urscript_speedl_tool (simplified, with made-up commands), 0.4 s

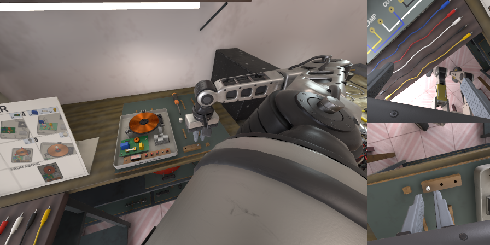R 63 401 314, 0 100 0, -96 0 -26, 18. L -468 203 -91, 0 100 0, 62 0 79, 110. Base. Head -52 45. Camera 1284, 0 71 71, 100 0 0

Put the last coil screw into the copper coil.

right: speedl(in_tool([-0.002, -0.002, 0.022, 0.00, 0.00, 0.01]), a=5)
right: rq_move(214)
left: speedl(in_tool([0.000, 0.000, 0.000, 0.00, 0.00, 0.00]), a=5)
left: rq_move(0)
set_base([0.000, 0.000, 0.000])
set_head([0.00, 0.00])
